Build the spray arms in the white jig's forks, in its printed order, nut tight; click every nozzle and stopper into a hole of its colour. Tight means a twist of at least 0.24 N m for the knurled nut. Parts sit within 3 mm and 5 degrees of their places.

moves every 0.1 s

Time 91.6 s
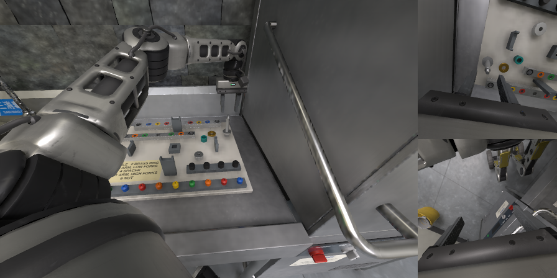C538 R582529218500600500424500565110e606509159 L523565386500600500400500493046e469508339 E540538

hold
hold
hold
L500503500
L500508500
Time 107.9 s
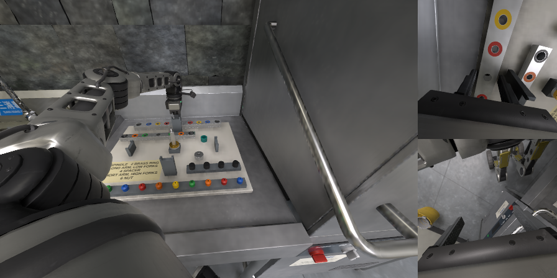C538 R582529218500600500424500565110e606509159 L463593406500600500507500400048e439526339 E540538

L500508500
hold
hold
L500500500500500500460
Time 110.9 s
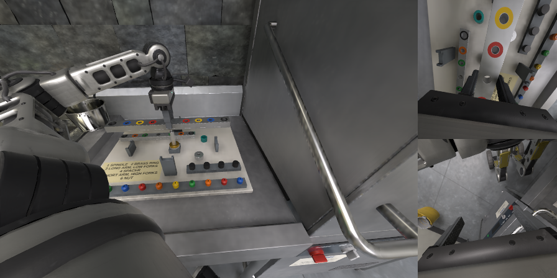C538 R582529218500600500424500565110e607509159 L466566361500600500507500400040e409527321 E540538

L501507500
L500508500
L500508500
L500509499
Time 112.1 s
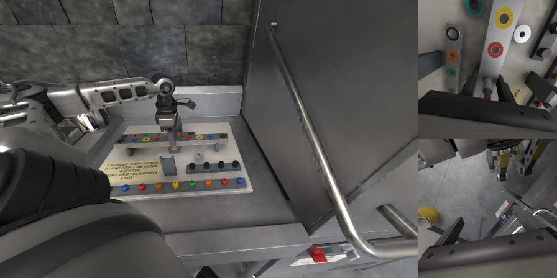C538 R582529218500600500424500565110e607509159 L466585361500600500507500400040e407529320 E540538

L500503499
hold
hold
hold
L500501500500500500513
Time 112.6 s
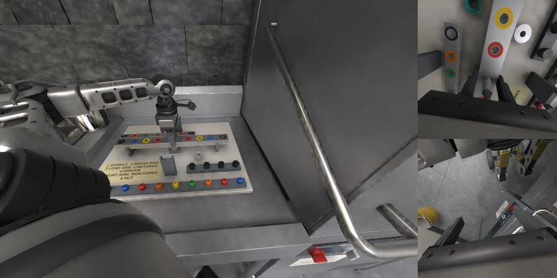C538 R582529218500600500424500565110e606509159 L466586361500600500507500400040e407530320 E540538

hold
L500500500
hold
L500496500
L500490500
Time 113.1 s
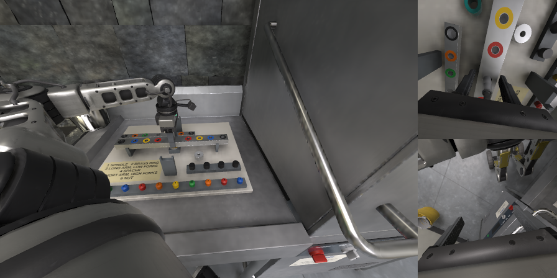C538 R582529218500600500424500565110e606509159 L466585361500600500507500400053e407529320 E540538

L500480500
L500468500
L501461501500498500494
L504460502500496500500
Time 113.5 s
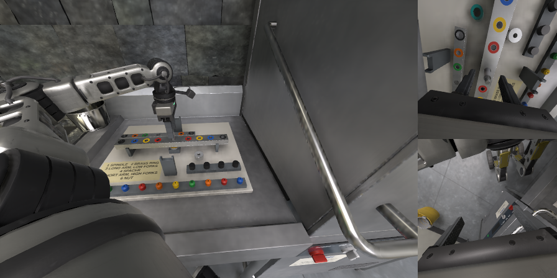C538 R582529218500600500424500565110e606509159 L467572362500600500508500400047e408528321 E540538

L508470504500491500500
L514487507500485500500
L517500509500482500500
L517507509500481500500e514488510
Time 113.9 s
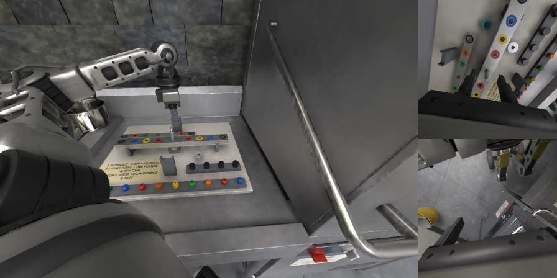C538 R582529218500600500424500565110e606509159 L472565364500600500528500404047e413524325 E540538

L517509509500481500500
L517508509500481500500
L517509509500482500500
L517508510500482500500
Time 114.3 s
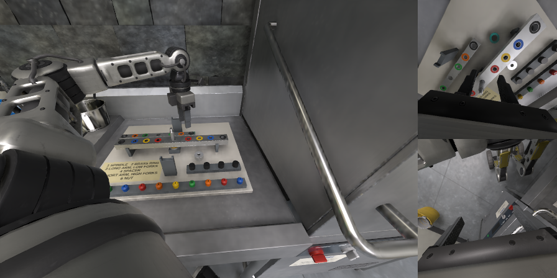C538 R582530218500600500424500565110e606509159 L480569368500600500554500416047e419520329 E540538

L517508509500481500500
L517508509500481500500
L517508509500481500500
L517508509500481499500
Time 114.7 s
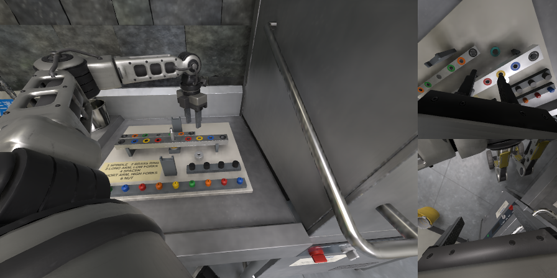C538 R582530218500600500424500565110e606509159 L487573372499600500576500435047e427517334 E540538

L517509509501482499500e517494507
L517511510501482500500
L515518508500484500500
L511530506500488500500
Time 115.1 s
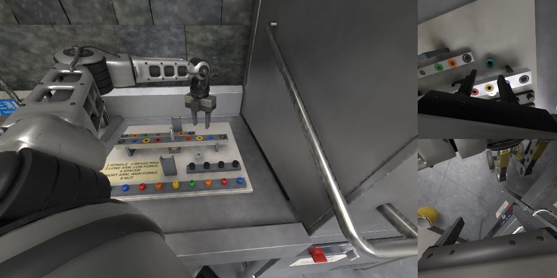C538 R582529218500600500424500565110e606509159 L494578376500600500591500458047e434516337 E540538

L506532504500492500500
L502524501
L501513500
hold
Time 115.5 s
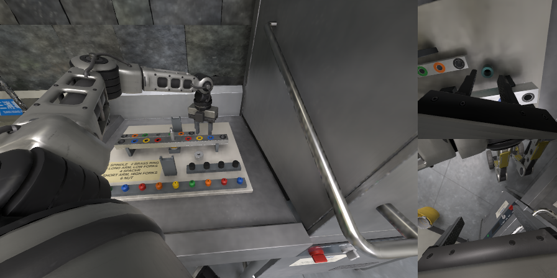C538 R582529218500600500424500565110e606509159 L496589377500600500594500465047e437519338 E540538

hold
hold
hold
L500503500
L501507500
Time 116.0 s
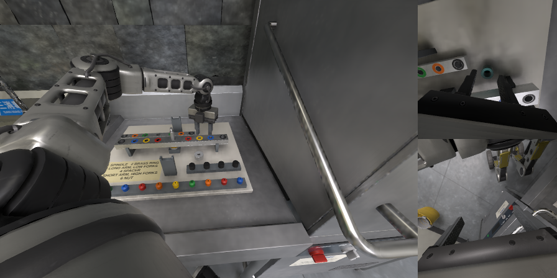C538 R582529218500600500424500565110e606509159 L496590377500600500593500464047e437519338 E540538

L501512501
L500514501
L500512500
L500508500
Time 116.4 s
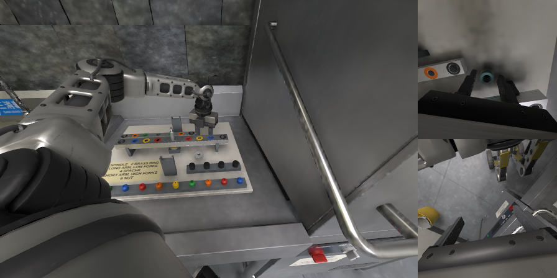C538 R582529218500600500424500565110e607509159 L497595377500600500593500464047e438521339 E540538

L500504500
hold
hold
L500500500500500500460
L500500500500500500460
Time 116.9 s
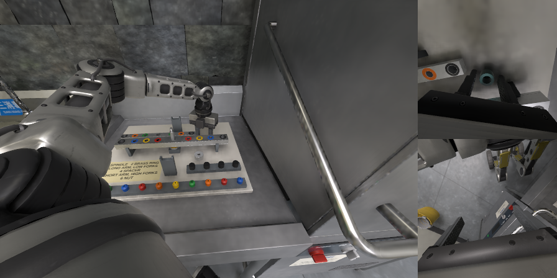C538 R582529218500600500424500565110e606509159 L496596377500600500593500464044e439521339 E540538

L500500500500500500460
L500500500500500500490
L500499500500500500490
L500494500500500500490
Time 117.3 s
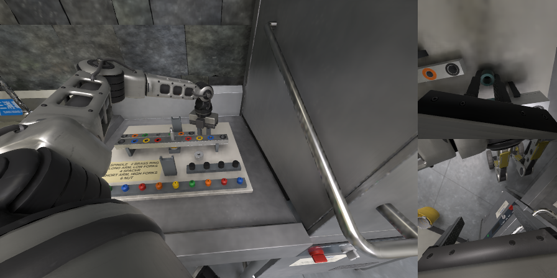C538 R582529218500600500424500565110e606509159 L496595377500600500593500464027e439521339 E540538

L500487500
L500476500
L499466499500501500500
L492462496500506500500e487487493
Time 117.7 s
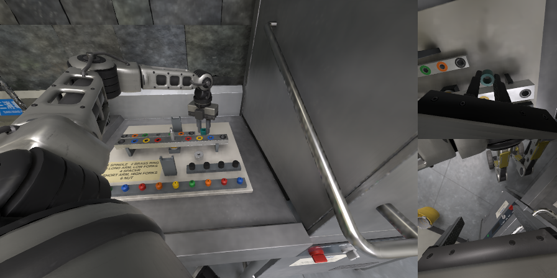C538 R582529218500600500424500565110e606509159 L496583377500600500593500463027e437519338 E540538

L484465492500511500500
L479474489500515500500
L477482487500517500500
L476486487500517501500
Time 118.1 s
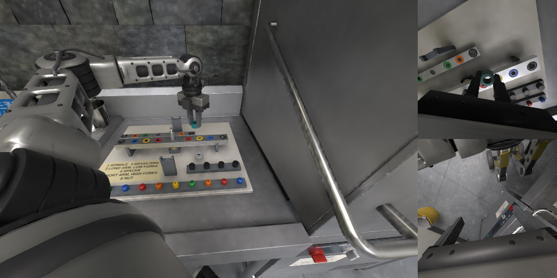C538 R582529218500600500424500565110e606509159 L486573372500600501582500442027e427517333 E540538

L476487487499517501500
L476487487499517500500
L476487487500517500500
L476486487500517500500
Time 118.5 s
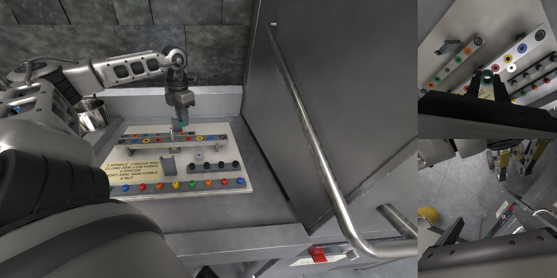C538 R582529218500600500424500565110e607509159 L476567366500600500564500423027e417521328 E540538

L476487487500517501500
L478491489500516501500
L482496491500513500500
L489503494499508500500
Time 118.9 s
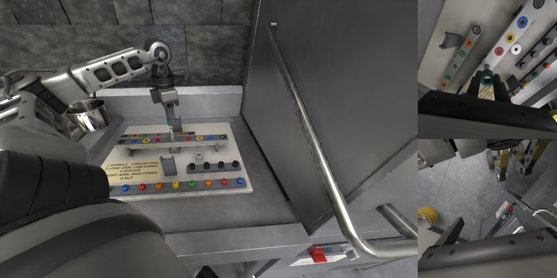C538 R582529218500600500424500565110e607509159 L467564362500600501545500411027e409526322 E540538

L495508497
L499508499500501500500
hold
L500500500
hold
L500500500
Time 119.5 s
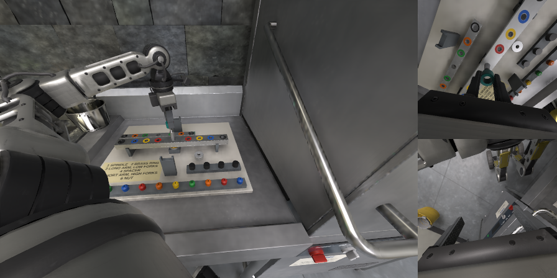C538 R582529218500600500424500565110e606509159 L466566361500600500544500410027e408527321 E540538

L500503500
L500506501
L500508501
L500509500
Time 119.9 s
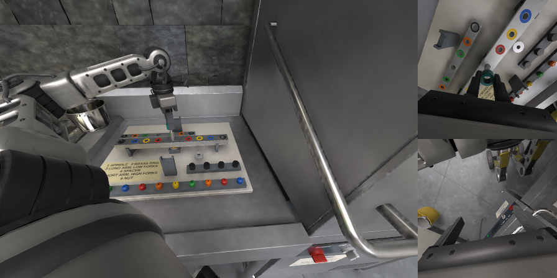C538 R582529218500600500424500565110e606509159 L466568361500600500544500410027e408528321 E540538

L500510500
L500510500
L500511500
L500513500
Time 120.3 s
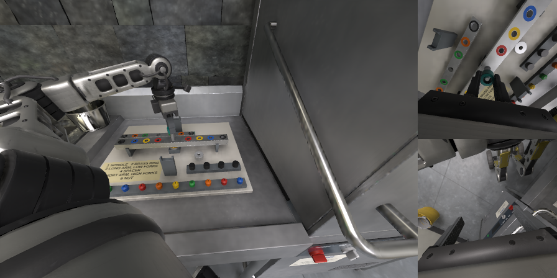C538 R582529218500600500424500565110e606509159 L466572361500600500544500410027e408528321 E540538

L500517500
L500519500
L500516500
L500510500
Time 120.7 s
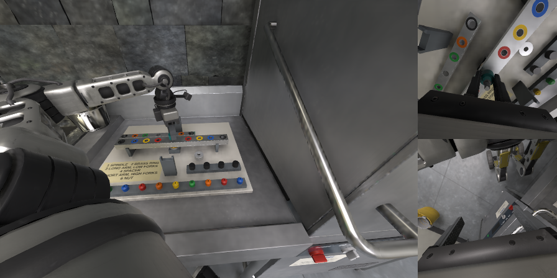C538 R582529218500600500424500565110e606509159 L466580361500600500544500410027e407529320 E540538

hold
L500501500
hold
hold
L500501500500500500516
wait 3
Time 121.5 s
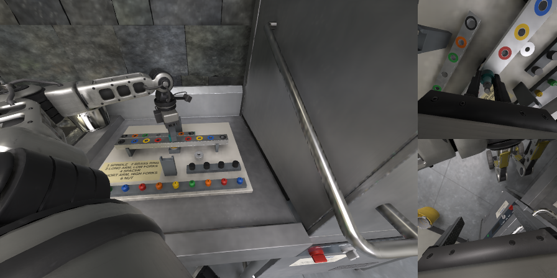C538 R582529218500600500424500565110e606509159 L466581361500600500544500410039e407529320 E540538

hold
hold
L500496500
L500491500
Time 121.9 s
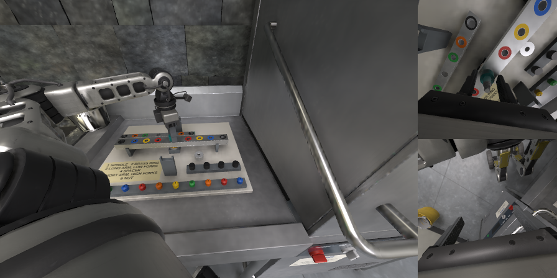C538 R582529218500600500424500565110e606509159 L466580361500600500544500410043e407529320 E540538

L500483500
L500473500
L499465502500501500503
L495462504500502500500
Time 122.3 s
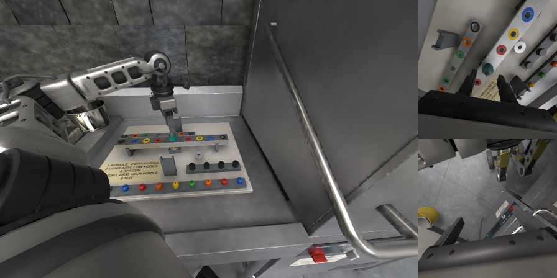C538 R582529218500600500424500565110e606509159 L466568362500600501543500410046e408528321 E540538

L486475511499506501500
L476499522500512501500
L469517528500515500500
L467523529500515500500
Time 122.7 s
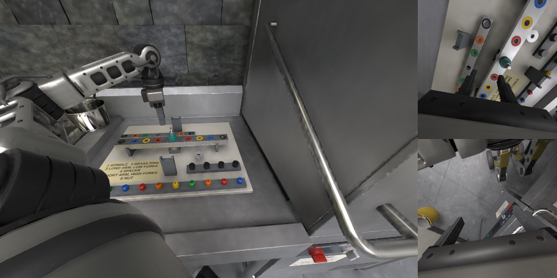C538 R582529218500600500424500565110e607509159 L455568372500600500526500404046e407528320 E540538

L468525528500515500500
L471528527500514500500
L477531521501511500500
L488534511501506501500
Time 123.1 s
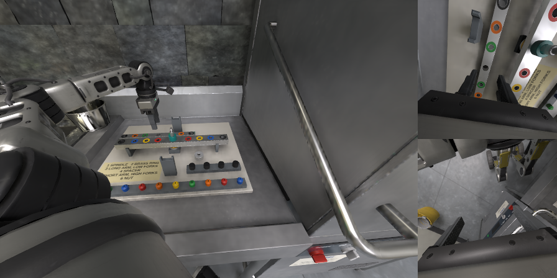C538 R582529218500600500424500565110e607509159 L444581382500600500508500400046e407529320 E540538

L496531504
L499521501501501500500
L500511500
hold
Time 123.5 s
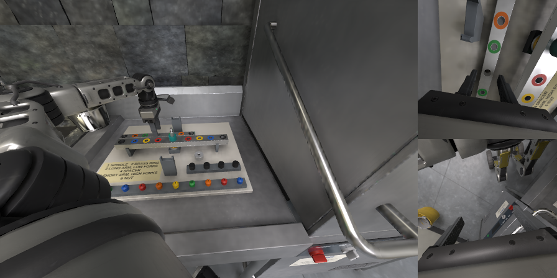C538 R582529218500600500424500565110e607509159 L443589382500600500507500400046e407530320 E540538

hold
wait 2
L500503500
L501506500
L501510500
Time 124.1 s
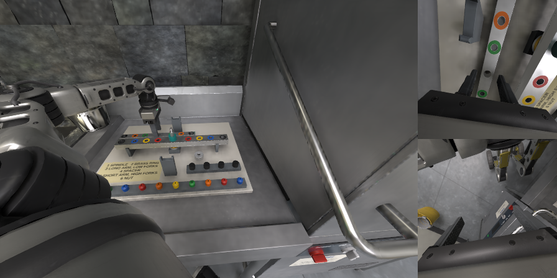C538 R582529218500600500424500565110e606509159 L443590382500600500507500400046e407530320 E540538

L501513500
L500512500
L500508500
hold
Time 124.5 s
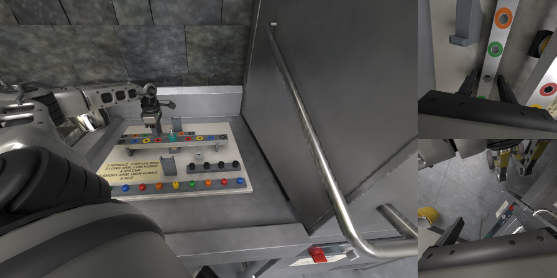C538 R582529218500600500424500565110e606509159 L443595382500600500507500400046e407530320 E540538

L500501500
L500500500500500500460
L500500500500500500460
L500500500500500500466
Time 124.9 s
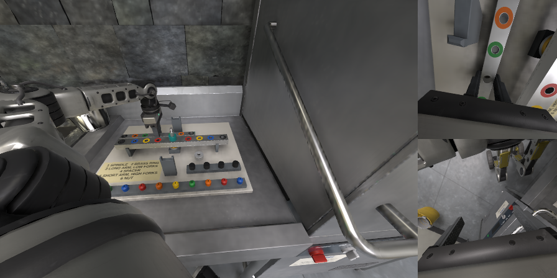C538 R582529218500600500424500565110e606509159 L443595382500600500507500400027e407530320 E540538

hold
L500499500
L500493500
L500484500
L500470500
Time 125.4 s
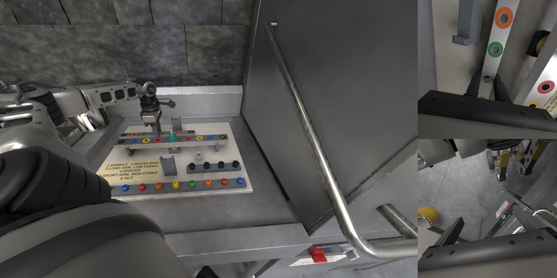C538 R582529218500600500424500565110e607509159 L443592382500600500507500400028e407530320 E540538

L501459500500499500500
L504457497499494500500
L506462495499489500500
L508474493500485500500
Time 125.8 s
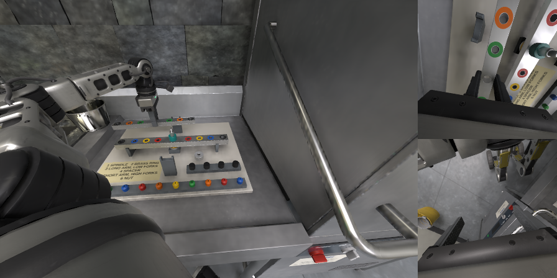C538 R582529218500600500424500565110e606509159 L445575381500600500516500401028e407529320 E540538

L509485492500482500500
L510491491500481500500
L510493491500481500500
L510495491500481500500
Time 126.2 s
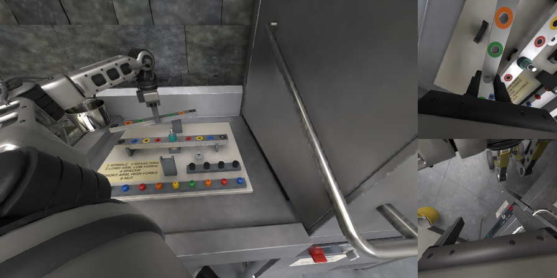C538 R582529218500600500424500565110e606509159 L449570377500600500543500410028e407529320 E540538

L510495491500481500500
L510495491500482500500
L510494491500482499500
L509494491500481499500
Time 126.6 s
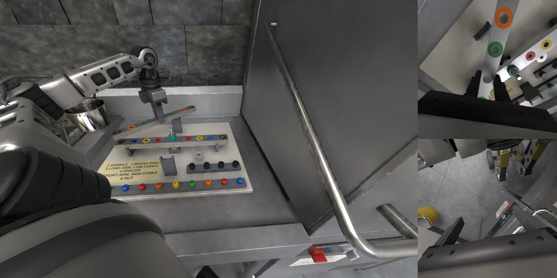C538 R582529218500600500424500565110e606509159 L453568373500600500567500426028e407528320 E540538

L509494491499481500500
L509495491499481500500
L510495492500481500500
L510494492500481500500
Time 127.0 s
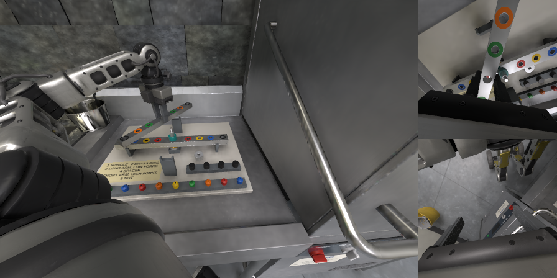C538 R582529218500600500424500565110e607509159 L457566369500600500586500449028e407528320 E540538

L510494491500481500500
L509494491500481500500
L509494491500482500500
L510494491500482500500
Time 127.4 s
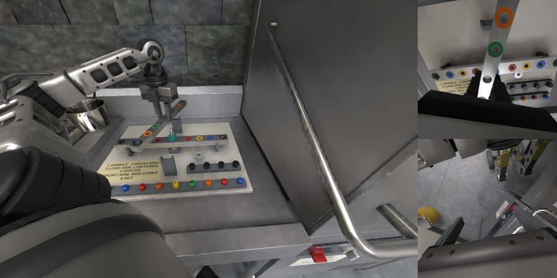C538 R582529218500600500424500565110e607509159 L462563366500600500597500475028e408528321 E540538

L510495491500481500500
L509498492499482500500
L508501493499485500500
L506506495500490500500
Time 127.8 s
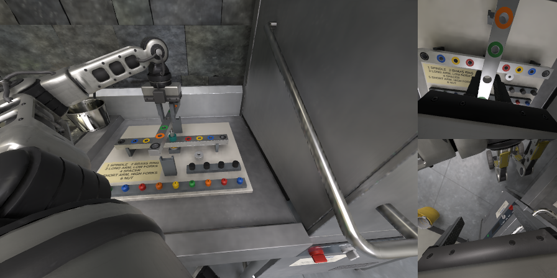C538 R582529218500600500424500565110e606509159 L466563362500600499600500502028e409527322 E540538

L503509497500495500500
L500507499500498500500
hold
hold
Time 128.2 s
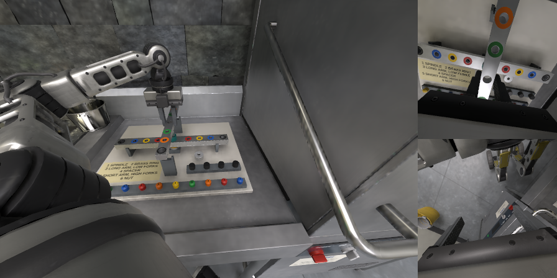C538 R582529218500600500424500565110e606509159 L466566361500600500600500507028e409528322 E540538

hold
L500502501
L500505501
L500507500500499500500
L500507500
